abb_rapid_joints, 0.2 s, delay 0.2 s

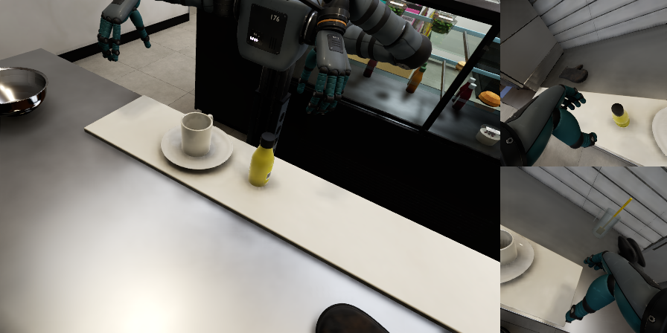R joints 82 69 -54 115 -103 87 -131, 448 -240 209, 0 14 -99, 100 -5 -1, 96, tips 15 -13 123, 21 106 124, 4 106 125, -13 107 122, -28 104 102. L joints 114 63 -79 119 76 -107 91, 427 255 261, 11 -12 -99, -77 -64 -1, 65, tips 15 -7 124, 21 -87 125, 4 -87 125, -13 -87 122, -27 -89 109. Torso joints 768. Camera 1007 371 575, -68 -25 -69, -47 87 15
T_ROB_R: MoveAbsJ [82.2,69.1,-54.4,115.3,-102.8,86.7,-131.3], vmax, fine, tool0;
T_ROB_R: g_MoveTo 96.0;
T_ROB_R: Set_thumb [15.3,-12.5,122.9];
T_ROB_R: Set_index [21.4,105.9,124.2];
T_ROB_R: Set_middle [4.0,106.3,125.3];
T_ROB_R: Set_ring [-12.5,106.7,121.6];
T_ROB_R: Set_little [-28.1,104.4,102.2];
T_ROB_L: MoveAbsJ [113.9,63.5,-79.5,118.6,75.7,-106.6,90.6], vmax, fine, tool0;
T_ROB_L: g_MoveTo 64.7;
T_ROB_L: Set_thumb [14.6,-6.8,124.0];
T_ROB_L: Set_index [21.3,-86.5,125.3];
T_ROB_L: Set_middle [3.9,-86.5,125.2];
T_ROB_L: Set_ring [-12.6,-86.9,121.8];
T_ROB_L: Set_little [-27.1,-88.6,109.4];
Set_torso [768.1];

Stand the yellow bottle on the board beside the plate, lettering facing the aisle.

Stop;
